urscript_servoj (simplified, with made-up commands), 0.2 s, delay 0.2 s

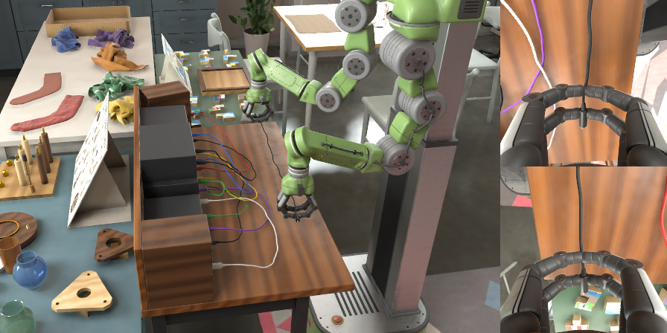R joints 38 -12 32 92 122 145 79, 357 -415 45, 0 0 -100, 100 8 0, 0, tips 19 -6 130, 18 4 129, -18 11 129, -18 -11 129. L joints 4 -26 34 104 122 145 113, 362 215 45, 0 0 -100, -99 10 0, 0, tips 18 8 130, 18 -6 130, -18 -11 129, -18 11 129. Torso joints 739. Base. Camera 735 1472 1022, -15 -84 -53, -98 18 1
right: servoj([0.6662, -0.2137, 0.5514, 1.6050, 2.1315, 2.5307, 1.3868])
right: rq_move(255)
right: set_thumb([0.019, -0.006, 0.130])
right: set_index([0.018, 0.004, 0.129])
right: set_middle([-0.018, 0.011, 0.129])
right: set_ring([-0.018, -0.011, 0.129])
left: servoj([0.0624, -0.4573, 0.5948, 1.8069, 2.1294, 2.5332, 1.9642])
left: rq_move(255)
left: set_thumb([0.018, 0.008, 0.130])
left: set_index([0.018, -0.006, 0.130])
left: set_middle([-0.018, -0.011, 0.129])
left: set_ring([-0.018, 0.011, 0.129])
set_torso([0.739])
set_base([0.000, 0.000, 0.0000])

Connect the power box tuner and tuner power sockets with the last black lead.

right: servoj([0.6222, -0.2961, 0.8309, 1.4894, 1.9607, 2.7334, 0.9523])
right: set_thumb([0.019, 0.007, 0.119])
right: set_index([0.018, -0.016, 0.113])
right: set_middle([-0.018, -0.010, 0.115])
right: set_ring([-0.018, 0.010, 0.115])
left: servoj([-0.0771, -0.4742, 0.8727, 1.6308, 1.9439, 2.7496, 1.6179])
left: set_thumb([0.018, -0.006, 0.120])
left: set_index([0.018, 0.017, 0.113])
left: set_middle([-0.018, 0.010, 0.115])
left: set_ring([-0.018, -0.010, 0.115])
set_base([0.000, 0.000, 0.0001])
